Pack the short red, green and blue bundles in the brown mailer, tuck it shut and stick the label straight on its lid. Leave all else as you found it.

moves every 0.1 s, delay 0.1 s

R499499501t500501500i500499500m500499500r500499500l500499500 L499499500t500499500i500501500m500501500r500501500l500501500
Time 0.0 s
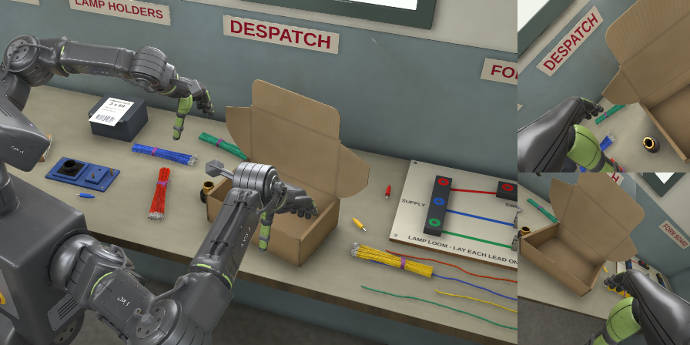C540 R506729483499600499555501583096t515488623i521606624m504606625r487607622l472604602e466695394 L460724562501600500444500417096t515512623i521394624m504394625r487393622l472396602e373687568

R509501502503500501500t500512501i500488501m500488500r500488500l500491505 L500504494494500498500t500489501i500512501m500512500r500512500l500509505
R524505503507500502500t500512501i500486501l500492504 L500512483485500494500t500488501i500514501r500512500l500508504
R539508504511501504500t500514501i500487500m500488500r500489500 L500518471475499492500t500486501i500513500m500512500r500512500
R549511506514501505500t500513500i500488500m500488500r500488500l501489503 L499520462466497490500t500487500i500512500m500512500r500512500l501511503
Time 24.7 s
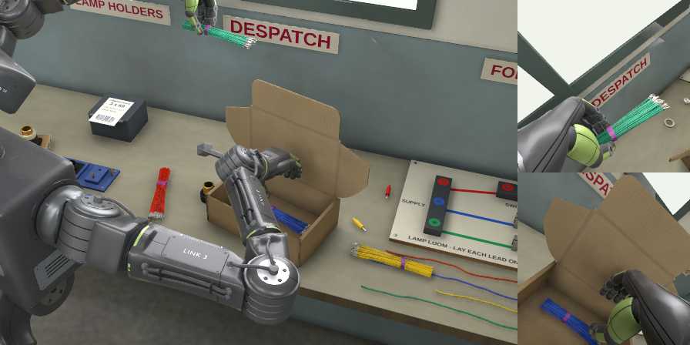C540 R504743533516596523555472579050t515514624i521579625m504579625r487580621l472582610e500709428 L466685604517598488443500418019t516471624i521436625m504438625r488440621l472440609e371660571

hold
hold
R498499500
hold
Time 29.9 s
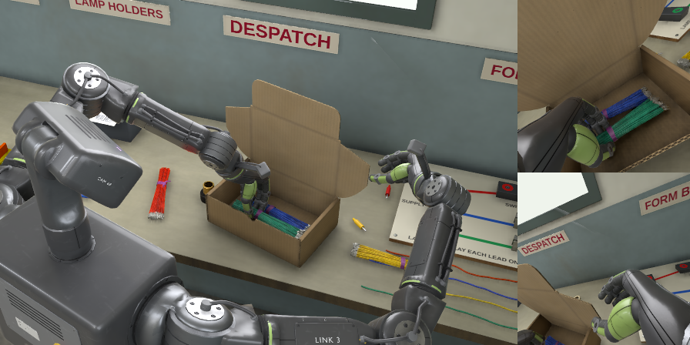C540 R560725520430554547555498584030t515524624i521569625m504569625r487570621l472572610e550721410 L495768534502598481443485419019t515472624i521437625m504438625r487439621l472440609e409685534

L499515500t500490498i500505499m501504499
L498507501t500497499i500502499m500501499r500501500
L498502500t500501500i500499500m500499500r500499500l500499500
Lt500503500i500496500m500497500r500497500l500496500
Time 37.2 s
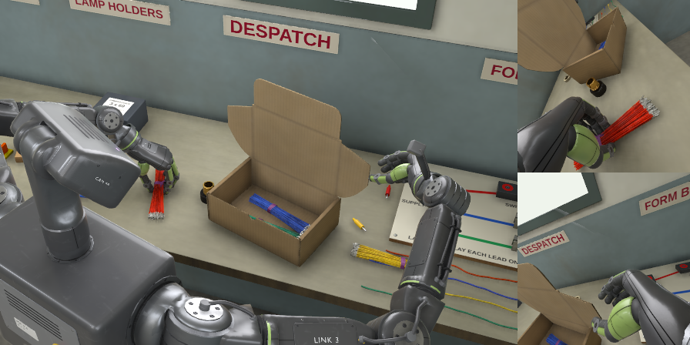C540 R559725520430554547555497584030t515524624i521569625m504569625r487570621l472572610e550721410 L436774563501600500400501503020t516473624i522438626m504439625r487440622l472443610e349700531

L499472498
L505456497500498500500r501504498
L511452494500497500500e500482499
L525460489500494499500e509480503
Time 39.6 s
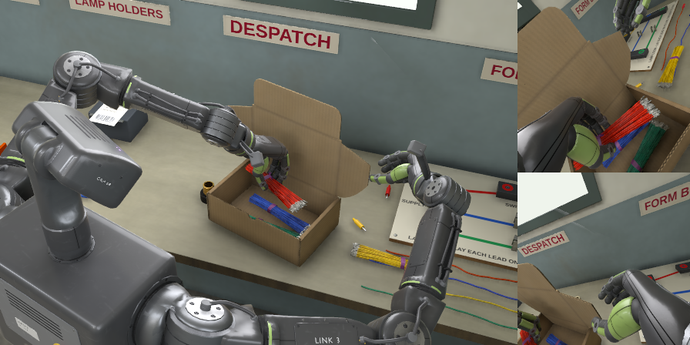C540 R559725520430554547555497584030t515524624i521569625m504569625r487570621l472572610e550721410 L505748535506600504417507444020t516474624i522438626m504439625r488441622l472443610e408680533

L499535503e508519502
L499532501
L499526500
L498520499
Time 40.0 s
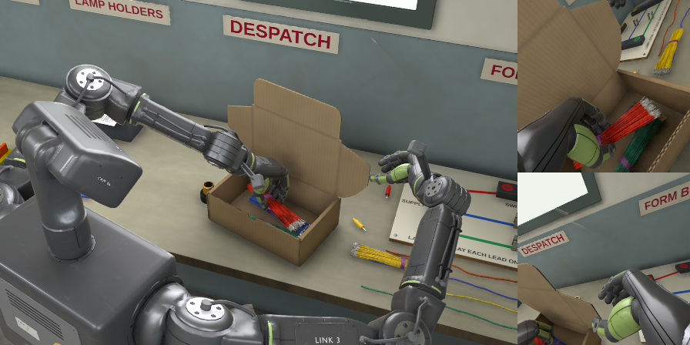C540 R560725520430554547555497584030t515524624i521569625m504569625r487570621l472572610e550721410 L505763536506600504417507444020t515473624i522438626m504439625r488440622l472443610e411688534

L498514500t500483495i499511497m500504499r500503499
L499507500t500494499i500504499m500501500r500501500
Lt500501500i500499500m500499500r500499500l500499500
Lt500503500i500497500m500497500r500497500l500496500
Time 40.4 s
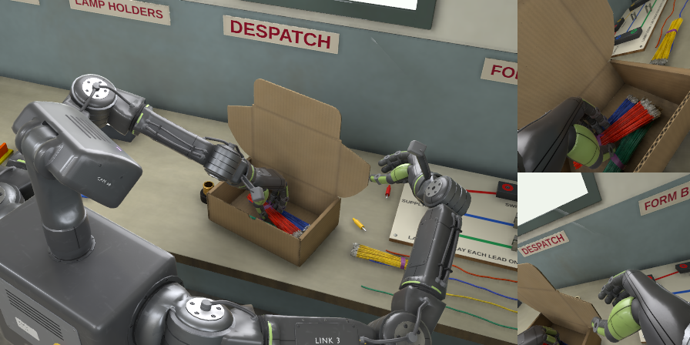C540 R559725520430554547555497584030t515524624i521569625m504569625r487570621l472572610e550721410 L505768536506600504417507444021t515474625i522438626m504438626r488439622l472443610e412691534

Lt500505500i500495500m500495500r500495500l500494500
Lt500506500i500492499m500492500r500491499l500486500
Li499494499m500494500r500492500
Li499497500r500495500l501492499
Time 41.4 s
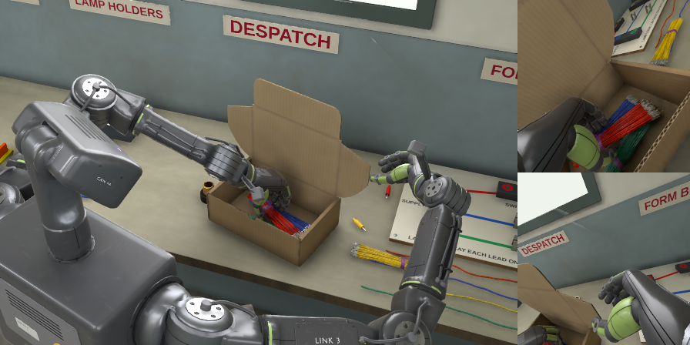C540 R560725520430554547555497584030t515524624i521569625m504569625r487570621l472572610e550721410 L505768536506600504417507444034t515479624i521430625m504429626r487429622l473427609e412691534

L498486499500498499500t500512500i500491500m500491500r500491500l500491500
L498472499501496498500t500508500l500493500e498483498
L497462497503492497500t500501500e497478497
L496457495506487494500t500502500i500494500m500494500r500495500l500494500e498478496
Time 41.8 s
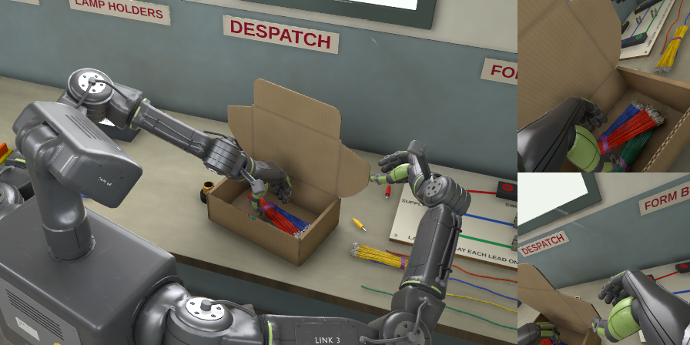C540 R559725520430554547555497584030t515524624i521569625m504569625r487570621l472572610e550721410 L505758536508599506421510439053t515489624i521421625m504421626r487420622l473419609e410685533

L497457495508487491500t500504500i500493500m500493500r500493500l500493500e498480496
L499459497511490490500l500495500
L500464500513493489500l500498500
L502467501514495488500
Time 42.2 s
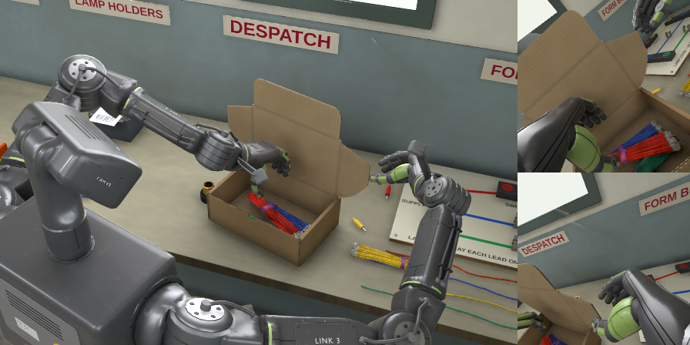C540 R560725520430554547555497584030t515524624i521569625m504569625r487570621l472572610e550721410 L505741535521595524435531431063t515492624i521414626m504414626r487414622l473411609e409677532

L502470502514497488500e501493497
L502471502514498488500e502493497
L502471503514498488500e504496497
L503471503514498488500e505497497
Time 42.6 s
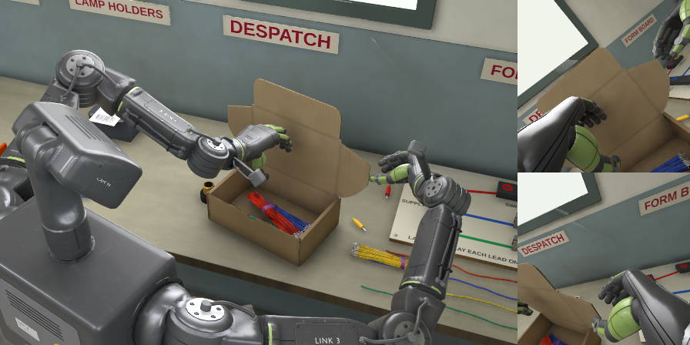C540 R559725520430554547555497584030t515524624i521569625m504569625r487570621l472572610e550721410 L507727537536583544446556438063t515493624i521414625m504414626r487413622l473411609e410675531

L503472503515497488500e507498497
L502472503515497488500e508500497
L502473503514498488500e508499496
L503473503514498488500e509499496
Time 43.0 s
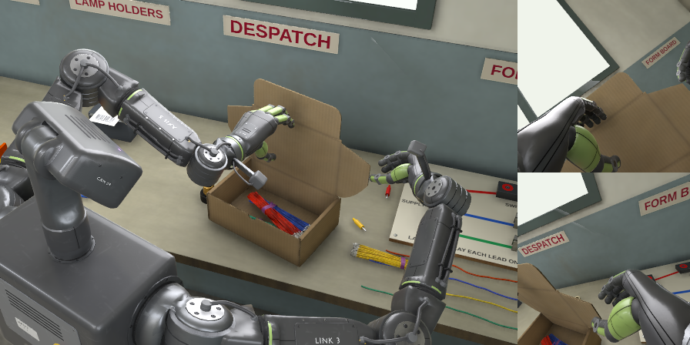C540 R560725520430554547555497584030t515524624i521569625m504569625r487570621l472572610e550721410 L509715539547564561460577451063t515493624i521414625m504414626r487413622l473411609e412674529

L503471503515497488500e510500496
L502474504514497489500e510501496
L502479503511498491500e507503498
L501484502508499493500e504506500
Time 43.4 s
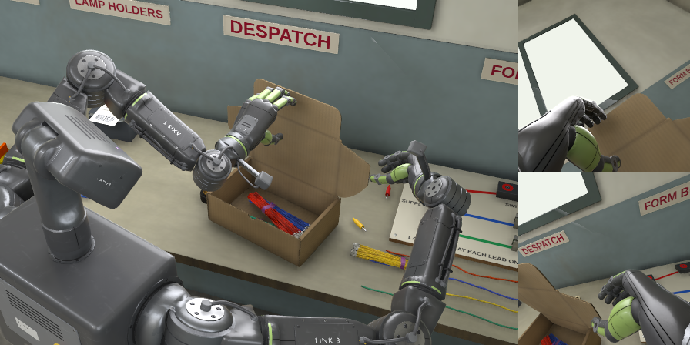C540 R560725520430554547555497584030t515524624i521569625m504569625r487570621l472572610e550721410 L511703541553542573475591466064t515493624i521414625m504414626r487413622l473411609e416674528

L500492501504499496500
hold
hold
hold
L507501511
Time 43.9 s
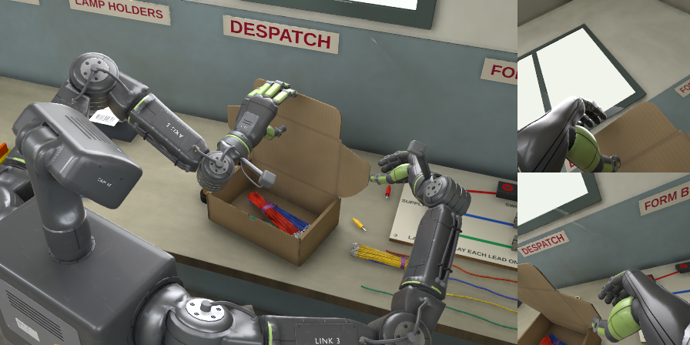C540 R559725520430554547555497584030t515524624i521569625m504569625r487570621l472572610e550721410 L512701541554537575479593469064t515493624i521414625m504414626r487413622l473411609e416675528

L515505521500501500500
L515511523e504524506
L511515518502500498500
L504513509507500495500e507526503
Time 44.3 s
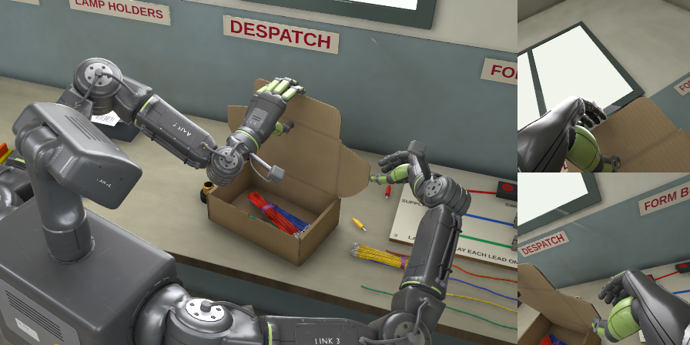C540 R560725520430554547555497584030t515524624i521569625m504569625r487570621l472572610e550721410 L518705549554537575478593469064t515493624i521414625m504414626r487413622l473411609e418683530

L498507498512500492500e505529503
L494506493514500490500e505536503
L494506493515501489500e504538502
Re500500502 L494507494516501488500l500502501e502539500
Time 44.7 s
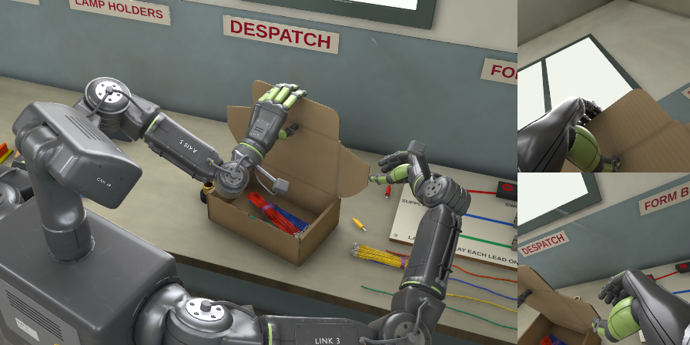C540 R559725520431554547555497584030t515524624i521569625m504569625r487570621l472572610e550721410 L517707549558517580490599486065t515493624i521412625m504414626r487413622l472409609e420696531

L494508493515500489500t500506500i500497500m500494500r500494500l501500500e501539499
L491512490511500492500t500509500i500495500m500493500r500492500l501498499e500535498
L489517487507500495500t500511500i500495500r500492499l501496498e497531498
L487521485502500498500t500508500l500497499e498522498
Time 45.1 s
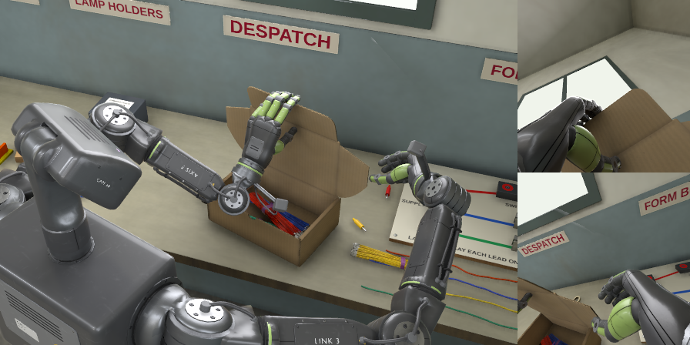C540 R559725520430554547555497584030t515524624i521569625m504569625r487570621l472572610e550720410 L514709545559494581504600505076t515498624i521405625m504408626r487406622l473406607e419710531

L487525484496500502500t500503500i500503501l499499500
L489528486492500505500t500498500i500508502l499503501
L490530488491500507500t500497500i500512503m500502500r501505501l499505502
L490524488489500508500i500512502r501505501
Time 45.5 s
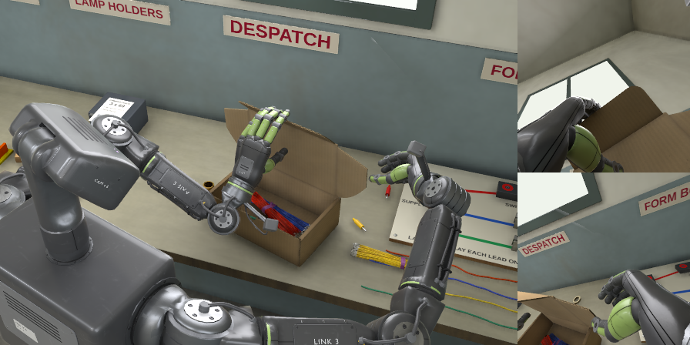C540 R559725520430554547555497584030t515524624i521569625m504569625r487570621l472572610e550721410 L510718538559500581501600500084t515502624i521399624m504406626r487401621l472402606e417715531

L490518487486500510500t500499500i500511502m500502500r500504501l500503502
L492512487485500511500i500509501e495500502
L493509489484500511500l500501500e496494503
L495508492484500512500m500503499l500499500
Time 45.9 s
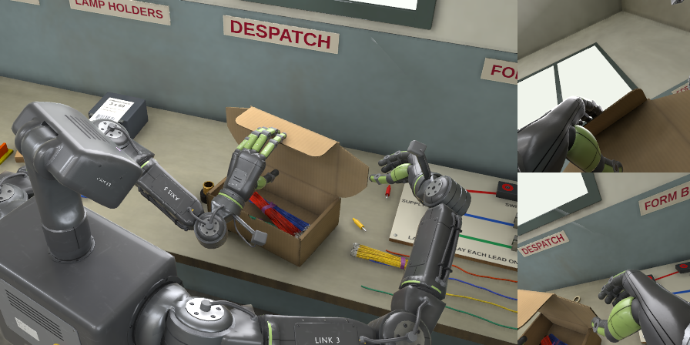C540 R559725520430554547555497584030t515524624i521569625m504569625r487570621l472572610e550721410 L506726533557524579487597481079t515500624i521407626m504406626r488406622l472406607e414715532

L496509494484500512500
L498509496484500512500
L499508498485500512500i501505500
L499506500487501509500
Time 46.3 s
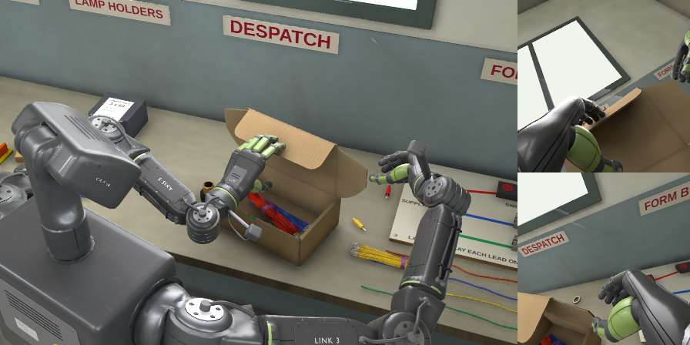C540 R559725520430554547555497584030t515524624i521569625m504569625r487570621l472572610e550721410 L505730531551550570472587459077t515500624i520408626m504407625r487406622l472405607e412714533

L500505500491501507500i501504500m500501501
L499504500495500504500i501503500e500495501
L499502500i500502500e500496501
Li500501500
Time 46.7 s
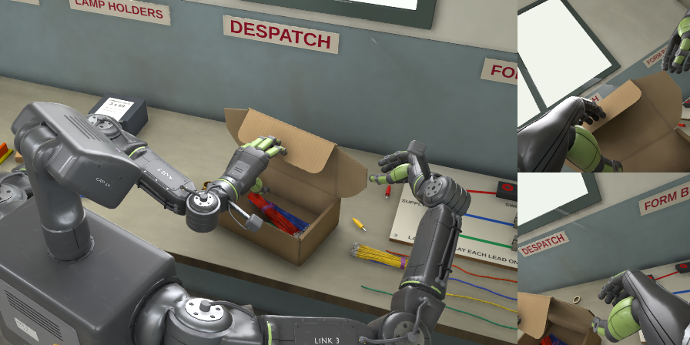C540 R560725520430554547555497584030t515524624i521569625m504569625r487570621l472572610e550721410 L505732531547560565465580451077t515500624i522410625m504405625r487406622l472405607e412713533

Li500500501m500504500
L498499499499500501500i500499500
L495489496497500503500i500499500
L492477494494500504500t500499500m500502500r500501500l500501500
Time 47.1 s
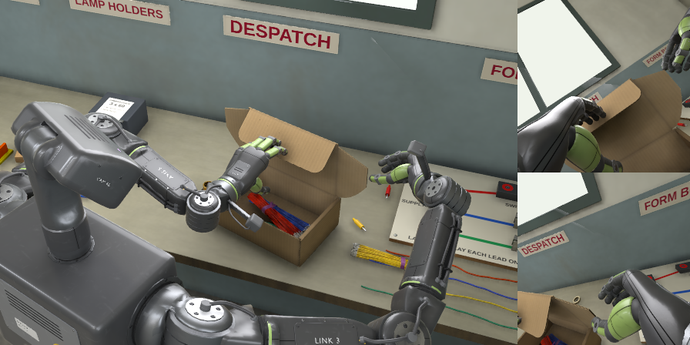C540 R559725520430554547555497584030t515524624i521569625m504569625r487570621l472572610e550721410 L505732530546561564465579450077t515500624i521409626m504406625r487406622l472405607e412712533

L489467496492500505500m500502500e494479505
L487463499492500506500t500499500i499500500e493473505
L488468500493500505500i499500500
L491475502494501503500t500494500i499505500m500506500r500505500l500511502
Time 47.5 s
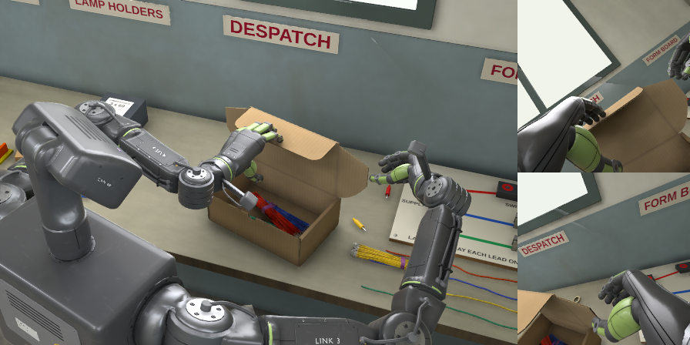C540 R560725520430554547555497584030t515524624i521569625m504569625r487570621l472572610e550721410 L501719529541571557459570442076t515499624i521408626m504408625r488407622l472406607e409703535

L493476508493502500500t500488500i500511500m500512500r500511500l500519502
L494473513491502498500t500488500i500511500m500512500r500511500l500517501
L494467519488503496500t500489500i500511500m500512500r500512500l500511500
L494463523485504494500t500490500i500512500m500512500r500512500e475489505
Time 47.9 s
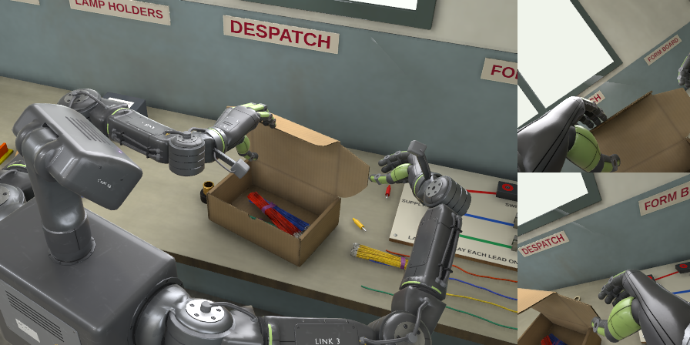C540 R560725520430554547555497584030t515524624i521569625m504569625r487570621l472572610e550721410 L498709533542578546457562435053t515488624i521419626m504420625r488418622l472425609e402699537

L491467525484504494500t500490500i500510500m500505500r500507500e472492505
L489474526485504494500t500496500m500505500r500506500e472496504
L487486527485505494500t500497500
L485494527485505493500i500502500m500501500
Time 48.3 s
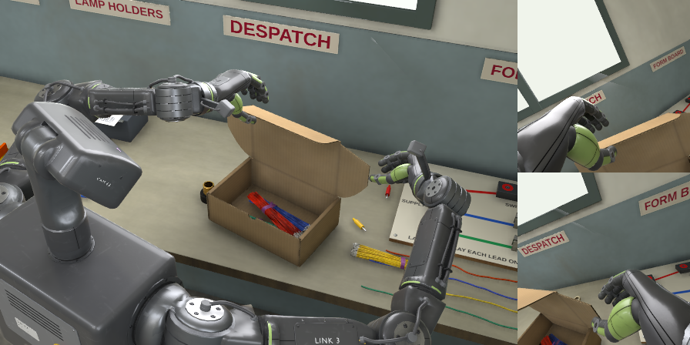C540 R559725520430554547555497584030t515524624i521569625m504569625r487570621l472572610e550720410 L495696543552582524457550424034t515478624i521430626m504429625r488429622l472428609e390697539

L483505528485506493500t501491498i500505499m500502499
L482511529485506494500t500496500i500502500m500501500
L480517530485506494500t499500500i500498500
L479521530485506493500t499503501
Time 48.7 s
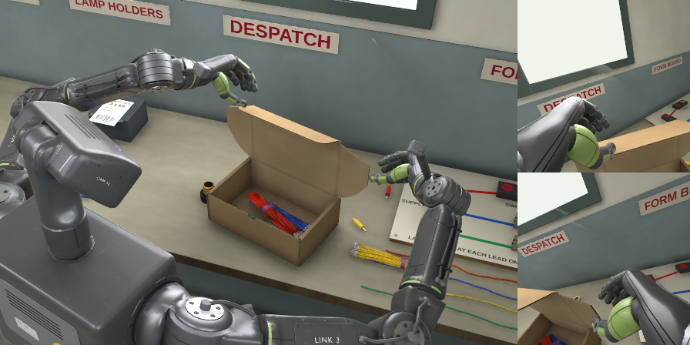C540 R559725520430554547555497584030t515524624i521569625m504569625r487570621l472572610e550720410 L489699554560580500454535419026t515473624i521433625m504431625r488430622l472428609e376704539

L478525530485506493500
L478528530485506493500t500501500
L479529530486506494500
L479530530486506494500
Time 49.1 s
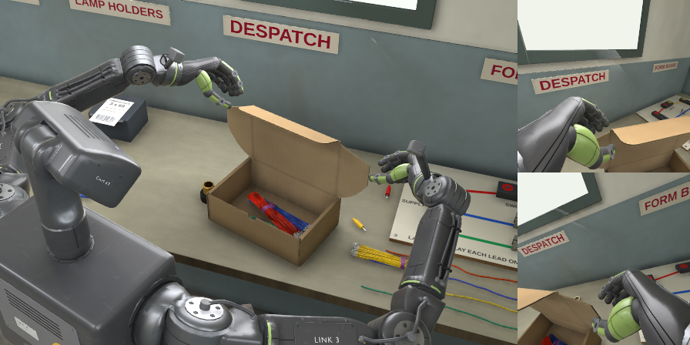C540 R559725520430554547555497584030t515524624i521569625m504569625r487570621l472572610e550720410 L480711567567571477449521417030t515475624i521430625m504431625r488430622l472428609e366712536

L479529529486506494500
L480528527486505494500
L485522520489505495500
L490515513493504496500
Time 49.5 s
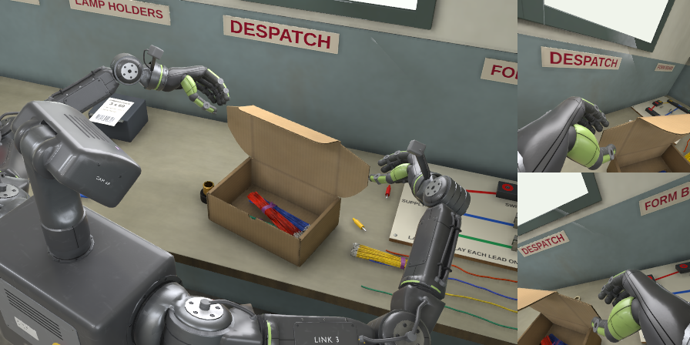C540 R559725520431554547555497584030t515524624i521569625m504569625r487570621l472572610e550720410 L472723579570558458443509418030t515476624i521430625m504431625r488430622l472428609e366719534

L495507505497502498500
hold
hold
hold
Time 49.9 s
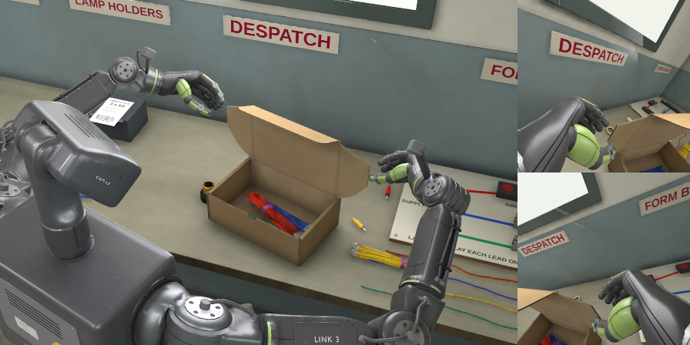C540 R559725520431554547555497584030t515524624i521569625m504569625r487570621l472572610e550720410 L470726581570554453441507419030t515476624i521430625m504431625r488430622l472428609e366721534

R493500503499502500500t500505500i500495500m500496500r500495500l500495500 L509498500498500502500t500495500i500505500m500505500r500506500l500505500
R487501508499504500500i500491500r500490500 L518498500496501503500
R483500511t500505500i500496500m500496500r500496500l500494500 L522498494496501502500i500505500m500505500r500506500l500505500
R482500511t500504500i500496500m500496500r500495500l500495499 L520499489t500496500i500505500m500505500r500505500l500505500
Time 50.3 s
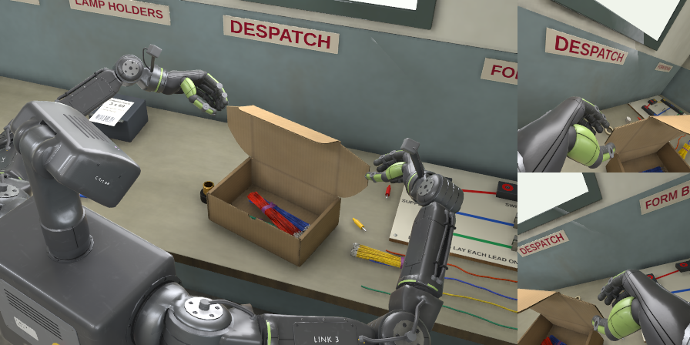C540 R556726523432555549558498582021t515528624i521563625m504566625r487564621l472568610e550721410 L475726581568554451440502420021t515471624i521435625m504435625r488435622l472432609e373720536

R483499510t500504500m500496500 L516498487t500496500i500505500
R486498508t500501500i499500500m500499500 L512498488t500499500i500501500m500501500l500503500e504497502
R492498504t500505499i499498500m500499500e500498504 L507498493t500496499i500503499m500502499
Rt500502500i500499500m500498500 Lt500501500i500501500m500501500
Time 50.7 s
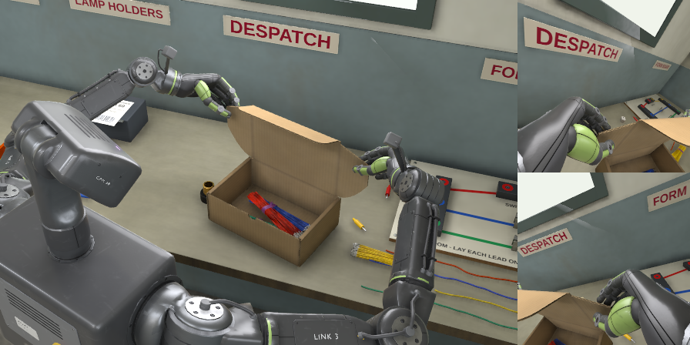C540 R550726527432555549558498582015t515532624i521562625m504563625r487561621l472563609e550721412 L482726576568554450440501420014t515468624i521439625m504439625r488439622l472437609e374719536

R500498499t500505499i500497500m500499500 L500499499t501494498i500504499m500502499
Rt500503500i500496500m500496500r500496500l500496500 Lt500497500i500503500m500504500r500506500l500504500
Rt500503500i500495500m500496500 Li500504501l500505500
Rt500502500i500495500m500496500r500495500l501496500 Li500503501m500504501r500506499l500505500
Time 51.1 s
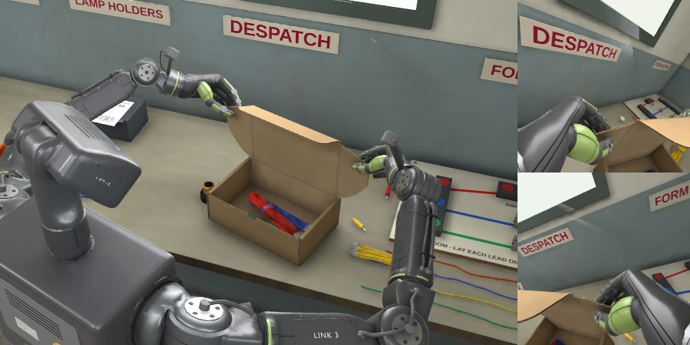C540 R550726527432555549558498582007t515536624i521558625m504560625r487558621l472561609e550720412 L482726576568554450441501420006t515464623i521442625m504442625r487443622l472439609e374719536

Rt500503500i500495500m500496500r500495500l501496500 Lt500498501i500505500m500504501r500505499l500505500
R499499499i500495500m500496500r500495500l500496500 Li500506499m500505500l500505500
Rt500499500i500499499m500495500l500496500 Lt500496500r500503500
Rt500498500i500500499m500495500r501500500l500496500 Lt500498499i500502499m500501499r500505500l500505500
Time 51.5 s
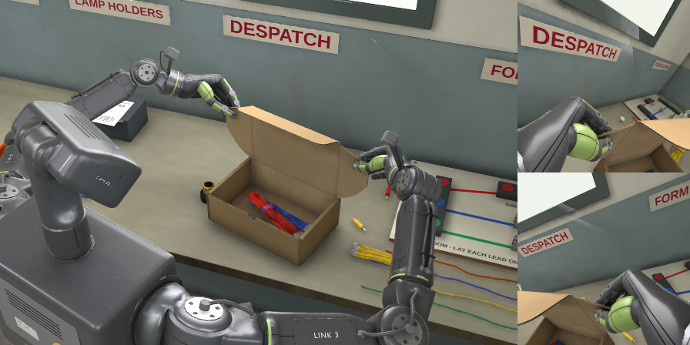C540 R550725527432555549558498582001t515537624i521553626m504554625r487553622l472556609e550720412 L482726576568554450440501420001t515463625i521447626m504447626r487448622l472446609e374719536

Rt500507498i500496499m500500499r501499500l500495500 Lt501492497i500504498m500502499r500505500l500505500
Rt501515496i500492498m500500499r500498499 Lt501485494i500507497m500503498r501503499
Rt502519493i499490496m500499498r500498499 Lt502481493i499508497m501504498r501504498
R499499499500501500500t502516494i499490496m500497498r500497499 L499498499500499500500t502483494
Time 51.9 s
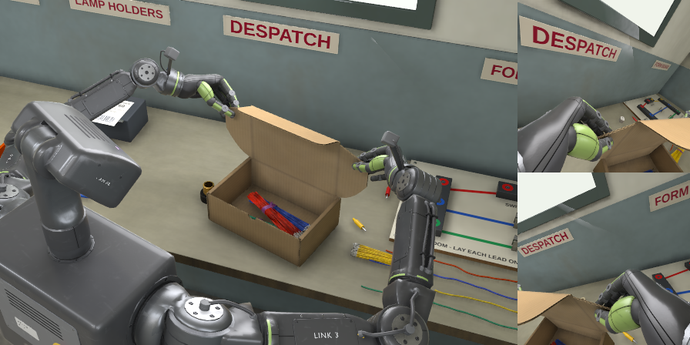C540 R550726527432555549558498582000t515539624i521552626m504554625r487553622l472551609e550720412 L482726576568554450440501420000t515462624i521448625m504448625r487450622l472451609e374719536

R497500498500505500500t501516494i499489496m501496498l500499500 L498499497500495500500
R495500495500510500500 L497499494500490500500i500509497m500504498
R492501493500514500500 L495500491500485500500
R490501493500517501500m500497499r501496498 L495501488499483500500
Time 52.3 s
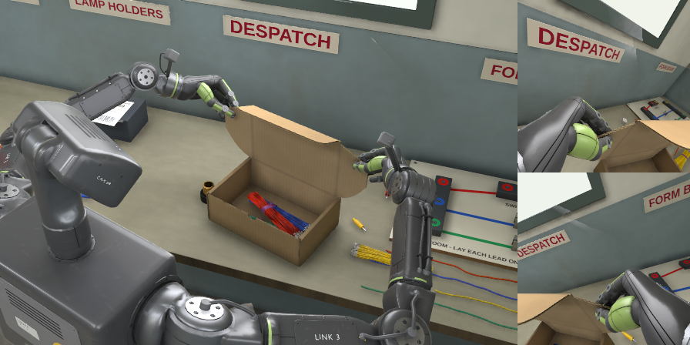C540 R549726526438555556566498575000t515539624i522552626m505553624r487553622l472550609e551719406 L482726575573554458449501414000t515462624i521449625m504448625r487449622l472451609e368718535

R489501493499518501500 L497501487499483500500
R488502494499518501500 L498501487499483500500
R487501495500517501500 L499501487498482500500
R486501496500517502500 L500501486498482500500
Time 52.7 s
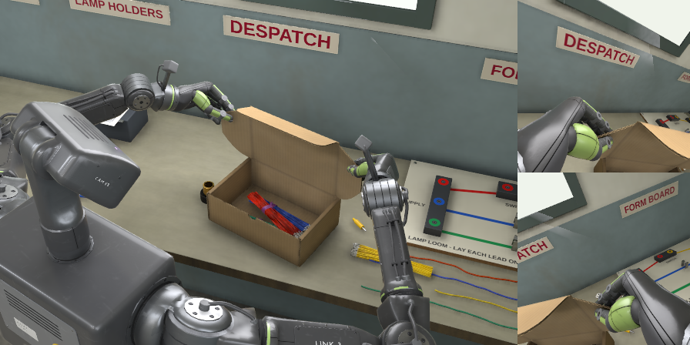C540 R546726523454554570583499555000t515539624i522552626m504553625r487553622l472550609e551720401 L480726572581554478473501404000t515462624i522449625m504448625r487449622l472451609e362717534

R485501497499518503500 L501501485497482500500
R483501498499518503500e496509515 L503501485496482499500
R482501499500518503500e495508520 L504501484496482499500
R482501501500517504500i498488495r500498499 L505500484496482499500
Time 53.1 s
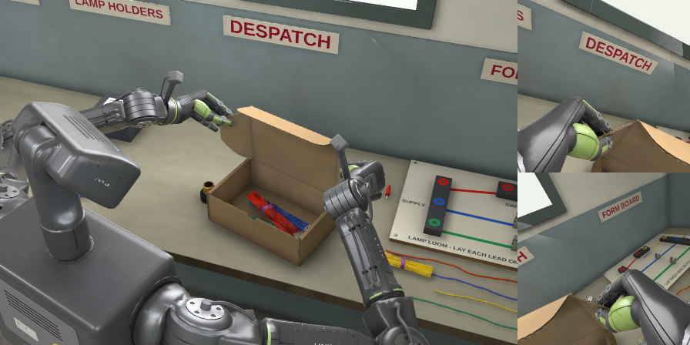C540 R542726522473553580595502531000t515539624i522552626m504553625r488552621l472550609e550724406 L480726567585553499501498400000t516462624i522448626m504448625r487450622l472451609e366722534

R482501502500517504500 L507500484496482499500
R481501503500517504500 L507501484497482499500e531507503
R480502503501517503500 L508502484497483498500e533506502
R480503503502517503500 L509502484497483497500
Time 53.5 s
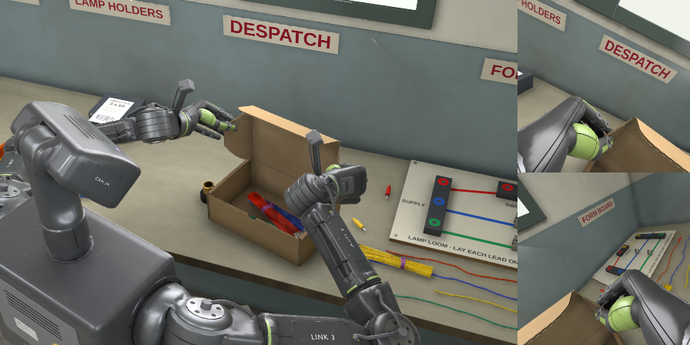C540 R536726522492551586600507505000t516539624i521553626m504553625r488551621l472550609e546728418 L482726562583551520527493404000t516462624i522448626m504449625r487451622l472451609e378725535

R479505503503517502500 L509504482498483496500
R478507502504516501500 L508506480500484495500
R477512496506510499500 L502511478504489494500
R478518489508504496500 L496517476507495493500
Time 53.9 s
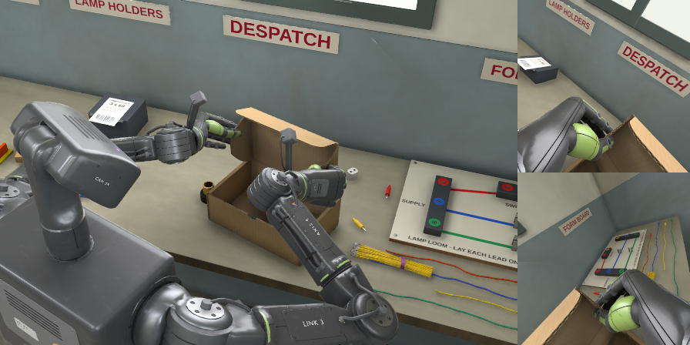C540 R530727522514545588597510480001t516538624i521555627m504554625r488550621l472550609e539733429 L483727556579545541550490414001t516463624i522446626m504448625r487452622l472451609e390731533

R479522485509500494500e490529486 L493521476508500493500e492529486
R481525486509498493500e488534480 L491523479509502494500e486534483
R485527487509497493500e488533475 L491525482509503494500e481533481
R488528487508496493500e489529471 L491526485509504495500e478530480
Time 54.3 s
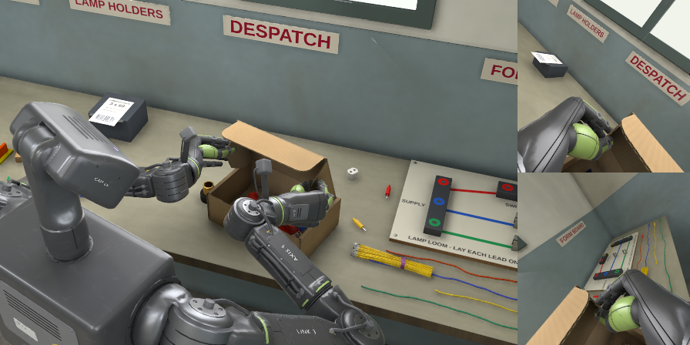C540 R524734515521529593597503477001t515538624i521555627m504554625r488550621l472550609e535746421 L479735548582529549552497415001t516462624i522446626m504447625r487452621l472451609e384743526

R491526489506495494500e490525471 L492524488508504496500e478525481
R493522493503495495500e491519474 L494520491506504498500t502483494i497512495e480519483
R495515497500496497500t503516494i498484494m500498499e494511484 L498512495503504500500e488510490
hold
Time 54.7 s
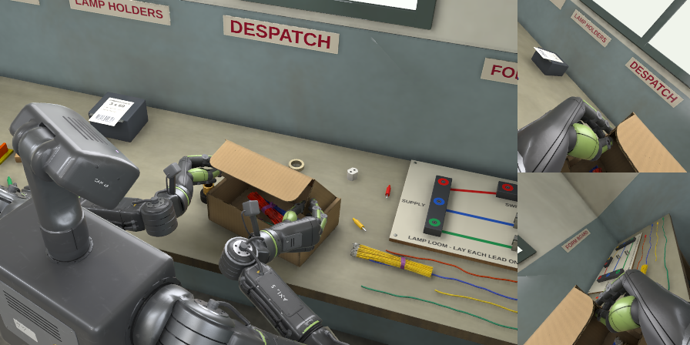C540 R522742510520517596598496480001t514538624i522555627m504554625r488550621l472550609e531754411 L475742545585517549550504413001t514463624i521446626m504447625r487452621l472451609e376751520

L501503499499501501500
R498504503498498501500
hold
Lt505483494
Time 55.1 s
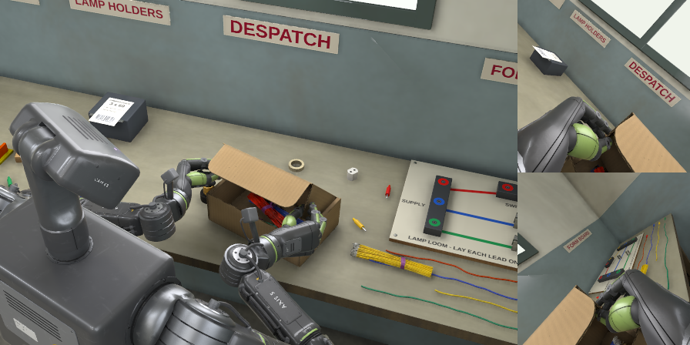C540 R522742510519516597598496481001t514538624i521555627m504554625r488550621l472550609e531754410 L475743544585517549549505413001t513463624i520446626m504447625r487452621l472451609e376752519

Rt504513496i499488496
R499503502497497500500t501504499i500496499m500499500 L501501499
R500502502496496500500t500499500i500501500m500501500r500501500l500501500e500501495 L500501500499502502500e496503496
R501500501t500497500i500504500m500504500r500504500l500504500 L499501501t506482494e495505494
R502500500497497499500t500496500i500507501m500506500r500506500l500505500e500502493 L498502501e495505495
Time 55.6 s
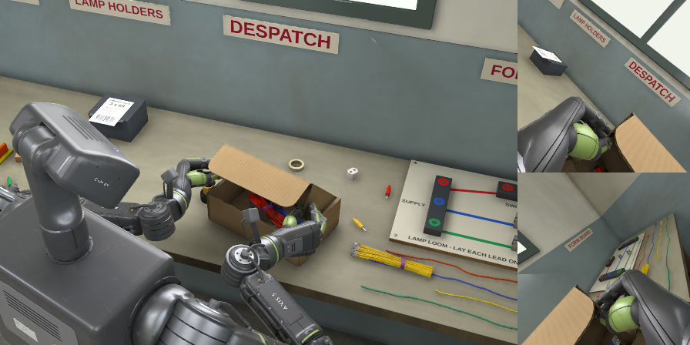C540 R522742510517518597599495484005t514536625i521556627m504554625r488551621l472550609e531754409 L475743545586517549549505413001t513463624i520446626m504448625r487452621l472451609e375753518

R503500499498495499500t500484499i500517499m500514500r500517501l500521500
R502500497498492499500t501475499i500530496m500525500r500528501l499529501
R502498495499488500500t501470499i499532496m500529500r500533501l500528501
R502499492500484500500t501480500i500519499m500521500r500523500l500521499e514486467
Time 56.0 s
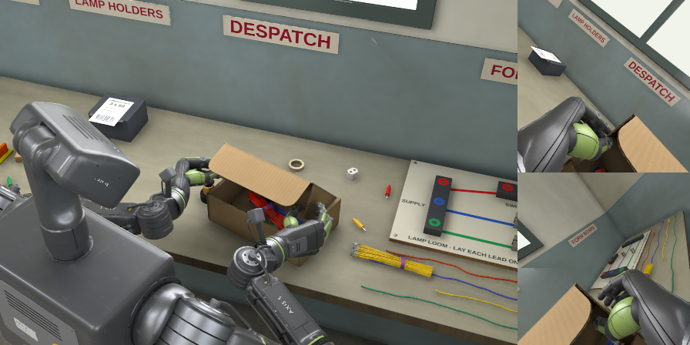C540 R522742509508521598600494493047t514516624i521581625m504575626r487575622l471576610e535752402 L474743545586517548548505412000t514463625i520447626m504448625r487452621l472451609e374753518

R501498490500481500500i500506501m500512500r500512499l502511498e512485461
R502498490500481500500l501507498e511483460
R506496488500481500500m500502500e509480459
R510494485500481500500i500499500l500502499e509475458
